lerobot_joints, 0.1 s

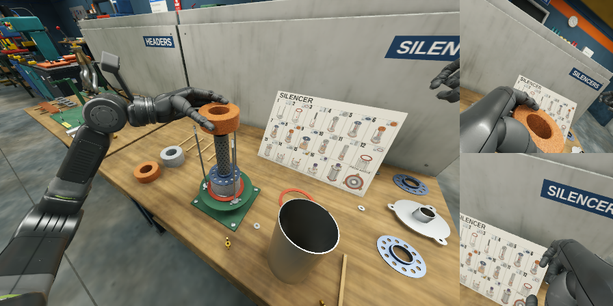R joints 144 56 -108 85 98 -70 57, 592 -308 370, 15 40 -91, 94 -34 1, 28, tips 16 17 107, 16 77 107, 6 43 74, -10 40 66, -22 39 60. L joints 59 50 -16 115 91 -56 64, 502 140 342, -1 -95 -32, -99 6 -14, 87, tips 14 5 125, 21 -89 127, 3 -104 126, -13 -101 121, -28 -94 107. Torso joints 177. Base. Head 14 30. Camera 169 21 507, 74 20 -64, 23 -97 -4
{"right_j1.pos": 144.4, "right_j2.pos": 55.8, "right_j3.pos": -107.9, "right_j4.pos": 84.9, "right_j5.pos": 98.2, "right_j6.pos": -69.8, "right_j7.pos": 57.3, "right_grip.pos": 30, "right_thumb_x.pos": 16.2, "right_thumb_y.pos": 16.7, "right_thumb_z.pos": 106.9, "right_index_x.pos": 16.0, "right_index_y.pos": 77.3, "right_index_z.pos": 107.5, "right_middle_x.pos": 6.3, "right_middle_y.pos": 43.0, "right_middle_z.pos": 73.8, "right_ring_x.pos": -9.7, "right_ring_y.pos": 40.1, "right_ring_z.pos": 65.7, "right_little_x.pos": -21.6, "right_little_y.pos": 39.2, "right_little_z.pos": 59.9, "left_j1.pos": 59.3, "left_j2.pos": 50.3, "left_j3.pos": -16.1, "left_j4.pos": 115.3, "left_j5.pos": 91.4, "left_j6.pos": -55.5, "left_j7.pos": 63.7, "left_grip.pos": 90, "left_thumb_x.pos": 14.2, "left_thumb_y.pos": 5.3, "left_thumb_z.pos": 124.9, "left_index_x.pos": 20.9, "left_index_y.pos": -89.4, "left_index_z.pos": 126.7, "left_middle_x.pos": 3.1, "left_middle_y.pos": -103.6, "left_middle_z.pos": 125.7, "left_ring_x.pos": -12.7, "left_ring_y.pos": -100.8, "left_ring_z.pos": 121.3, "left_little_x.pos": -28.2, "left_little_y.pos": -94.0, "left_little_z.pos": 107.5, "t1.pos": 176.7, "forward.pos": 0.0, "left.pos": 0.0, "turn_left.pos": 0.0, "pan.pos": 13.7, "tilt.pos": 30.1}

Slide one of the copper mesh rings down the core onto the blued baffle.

{"right_j1.pos": 144.4, "right_j2.pos": 55.8, "right_j3.pos": -108.0, "right_j4.pos": 84.9, "right_j5.pos": 98.1, "right_j6.pos": -69.8, "right_j7.pos": 57.3, "right_grip.pos": 30, "right_thumb_x.pos": 16.1, "right_thumb_y.pos": 16.0, "right_thumb_z.pos": 107.0, "right_index_x.pos": 16.0, "right_index_y.pos": 77.3, "right_index_z.pos": 107.4, "right_middle_x.pos": 6.3, "right_middle_y.pos": 43.0, "right_middle_z.pos": 73.9, "right_ring_x.pos": -9.7, "right_ring_y.pos": 40.2, "right_ring_z.pos": 65.7, "right_little_x.pos": -21.4, "right_little_y.pos": 39.2, "right_little_z.pos": 60.0, "left_j1.pos": 53.9, "left_j2.pos": 50.5, "left_j3.pos": -14.7, "left_j4.pos": 116.9, "left_j5.pos": 91.2, "left_j6.pos": -52.3, "left_j7.pos": 61.8, "left_grip.pos": 75, "left_thumb_x.pos": 13.7, "left_thumb_y.pos": -17.0, "left_thumb_z.pos": 128.1, "left_index_x.pos": 18.5, "left_index_y.pos": -86.8, "left_index_z.pos": 126.7, "left_middle_x.pos": 5.2, "left_middle_y.pos": -86.8, "left_middle_z.pos": 125.6, "left_ring_x.pos": -10.3, "left_ring_y.pos": -92.0, "left_ring_z.pos": 122.5, "left_little_x.pos": -28.1, "left_little_y.pos": -93.9, "left_little_z.pos": 107.9, "t1.pos": 176.8, "forward.pos": 0.1, "left.pos": 0.1, "turn_left.pos": 0.0, "pan.pos": 13.7, "tilt.pos": 30.1}
